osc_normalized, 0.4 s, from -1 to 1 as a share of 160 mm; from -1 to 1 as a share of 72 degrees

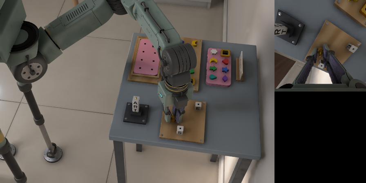R 698 -121 850, 0 0 -100, 89 45 0, 16. Camera 670 -766 1781, -7 61 -79, 99 11 -1

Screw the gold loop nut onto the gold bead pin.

[-0.091, 0.023, 0.114, 0.000, 0.000, 0.314, 0.82]
